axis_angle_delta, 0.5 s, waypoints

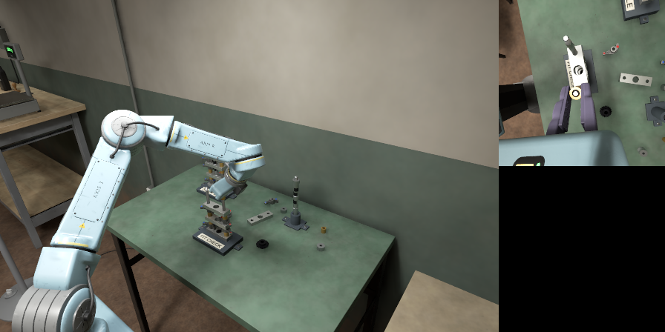R 601 61 196, 1 58 -82, 100 0 2, 15. Base. Camera -26 -592 767, 67 58 -47, 63 -77 -5

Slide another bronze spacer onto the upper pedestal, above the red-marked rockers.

position: 0.0 0.0 -3.0; gripper: 0.0
base: 0.0 0.0 0.0
